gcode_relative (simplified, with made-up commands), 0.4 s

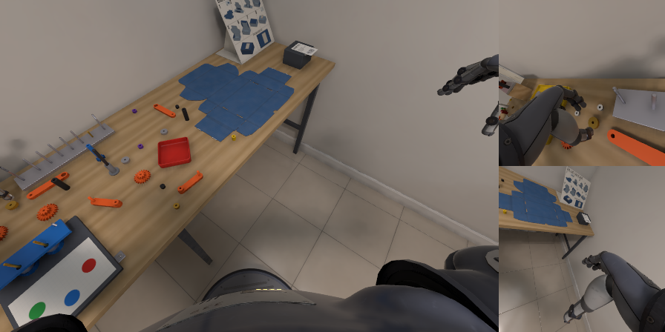R 379 -479 1129, 0 0 -100, 100 0 0, 96, tips 15 -12 123, 21 106 124, 4 106 125, -13 107 122, -28 104 102. L 470 687 858, 0 0 -100, 0 -100 0, 42, tips 15 -19 125, 23 -75 125, 7 -76 125, -10 -40 66, -21 -39 60. Base. Camera 120 -10 1396, 55 -8 -83, -14 -99 0

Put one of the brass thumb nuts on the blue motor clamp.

T2 G91 G1 X-0.3 Y-0.6 Z-6.8 A0.0 B0.0 C0.0 S41.7
